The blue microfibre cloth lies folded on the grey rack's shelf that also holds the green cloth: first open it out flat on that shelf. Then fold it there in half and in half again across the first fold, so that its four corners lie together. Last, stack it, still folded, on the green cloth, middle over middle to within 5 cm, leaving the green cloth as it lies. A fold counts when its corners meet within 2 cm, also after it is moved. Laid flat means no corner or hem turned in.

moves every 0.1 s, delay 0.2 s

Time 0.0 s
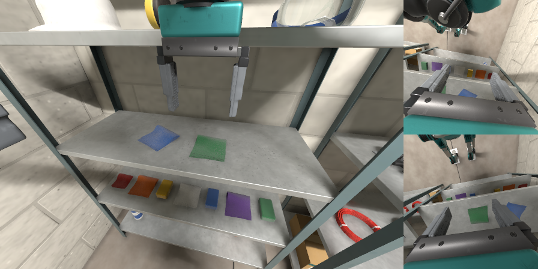C534 R497526307500600500402500521094e564483278 L434523281500600500402500520094e384486230

hold
R500502500 L500502500
R500508500e500508500 L500508500e500508500
R500516500e500517500 L500516500e500517500
R500523500e500522500 L500523500e499522500
R500525500e501522501 L500525500e498522501
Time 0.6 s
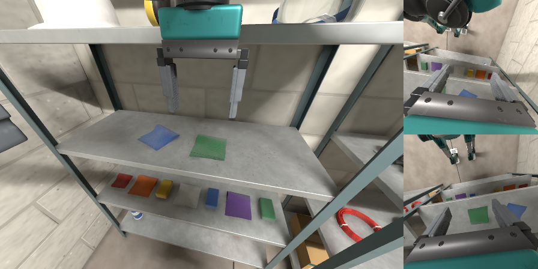C534 R497526307500600500402500521094e564483278 L434524281500600500402500520094e384486230

R500524500e501521501 L500524500e499521501
R500520500e500520500 L500520500e500520500
R500519500e500520500 L500518500e501520500
R500519500e500520500 L500519500e500520500
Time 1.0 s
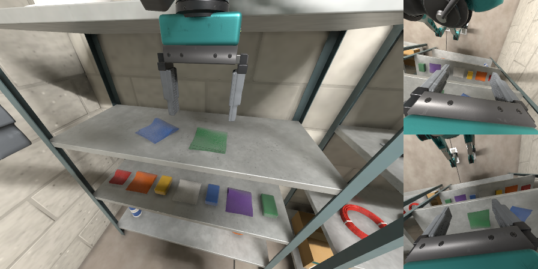C534 R497528307500600500402500521094e565484278 L434525281500600500402500520094e384486230

R500519500e500520500 L500520500e500520500
R500517500e499519499 L500518500e501519499
R500512500e498516498 L500511500e503515499
L500504500
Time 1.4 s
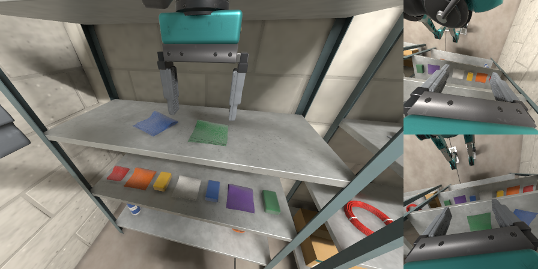C534 R497528307500600500402500521094e565483278 L434525281500600500402500520094e384485230

hold
hold
hold
hold
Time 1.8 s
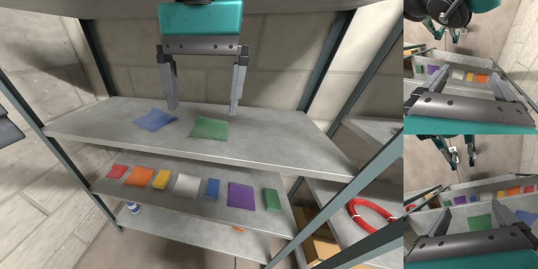C534 R497526307500600500402500521094e564483278 L434523281500600500402500520094e384486230

hold
L499500501500499500500
L497501502501497499500
L494502504502493497500
L492503506502490496500e491512499
L490504509503488495500e489516500
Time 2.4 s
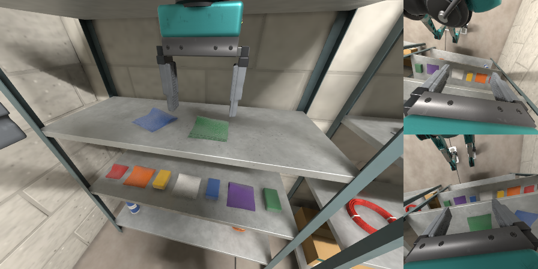C534 R497526307500600500402500521094e564483278 L434523282501600501402501518094e384486230

L488505511503485494500e488519499
L486507512503482493500e487522500
L486509513502481492500e485526502
L486511515501480491500e485528505
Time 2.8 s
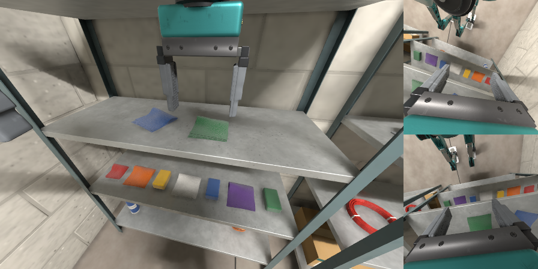C534 R497526307500600500402500521094e564483278 L429525286509599506401510496094e378496229

L487514518501479491500e486530507
L490516520500478491500e487530511
L492517522499477491500e487532514
L495519524498478491500e489532519
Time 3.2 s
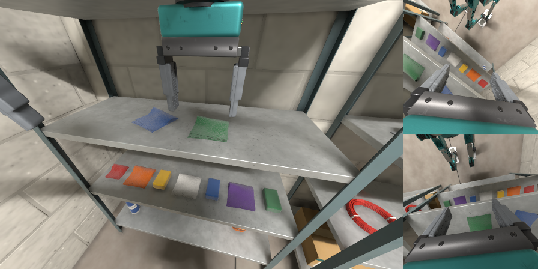C534 R497526307500600500402500521094e564483278 L423530292519597512407522470094e373505231

L500520525497479491500e491531522
L504520526497479492500e494529526
L508519528497480494500e497524530
L511518528496481496500e499518532
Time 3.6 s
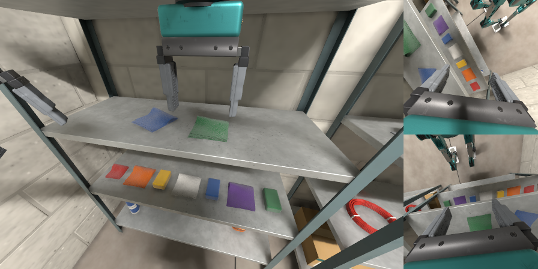C534 R497526307500600500402500521094e564483278 L421539304529594518430534437094e367523242

L514516528496481497500e501514534
L517514527498482498500e503510534
L518512526499483500500
L518509525499484501500
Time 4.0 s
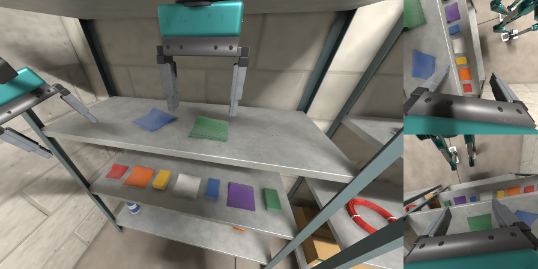C534 R497526307500600500402500521094e564483278 L426546315530593520451533420094e368528253

Re500500501 L518507524500485502500e509496530
L516505522502485503500e510491526
L516503523504484504500e511487525
L514502520504486504500e511486522
